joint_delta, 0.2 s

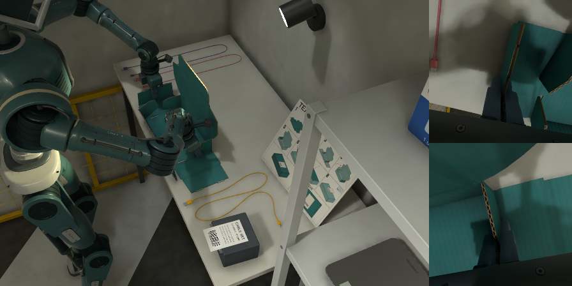R joints 69 28 -105 88 50 -58 73, 505 -112 837, 33 2 -94, 5 -100 0, 2. L joints 73 43 -103 93 74 -67 59, 453 218 862, 2 1 -100, 6 -100 -1, 3. Torso joints 493. Base. Camera 124 -1141 2072, 27 62 -73, 92 -40 0

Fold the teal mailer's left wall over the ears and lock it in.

R488494496480505514492501 L501497501496503498497497 T499 B500500500
